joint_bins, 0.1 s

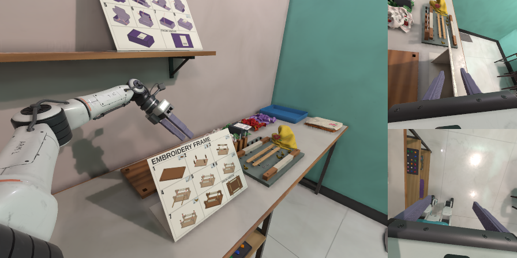R joints 135 32 -106 93 -52 98 -122, 416 -145 416, 0 0 -100, 0 -100 0, 128. L joints 115 79 -113 56 -47 74 -21, 531 573 293, 55 -42 -72, -2 -87 50, 50. Torso joints 388. Base. Head 49 24. Camera 131 69 611, 60 69 -41, 75 -66 0

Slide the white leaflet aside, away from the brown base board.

128 128 128 128 128 128 128 255 128 128 128 128 128 128 128 100 128 128 128 128 128 128
